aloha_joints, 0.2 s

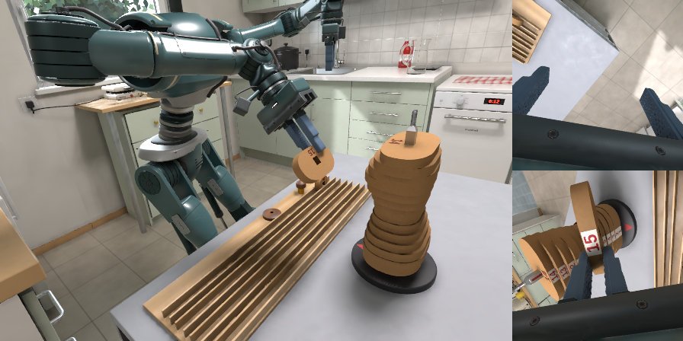R joints 102 74 -108 129 48 -76 -4, 465 -341 241, 59 -25 -77, -71 30 -64, 15. L joints 104 40 -86 97 102 -102 58, 463 176 343, 0 0 -100, 0 100 0, 110. Torso joints 410. Base. Camera 517 -852 433, -29 86 -41, 96 28 -8
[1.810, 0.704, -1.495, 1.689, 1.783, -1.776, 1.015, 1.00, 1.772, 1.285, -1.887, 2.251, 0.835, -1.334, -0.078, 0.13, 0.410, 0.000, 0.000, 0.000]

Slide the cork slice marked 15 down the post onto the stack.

[1.810, 0.704, -1.495, 1.690, 1.783, -1.776, 1.015, 1.00, 1.775, 1.242, -1.861, 2.246, 0.675, -1.361, -0.022, 0.00, 0.410, 0.000, 0.000, 0.000]
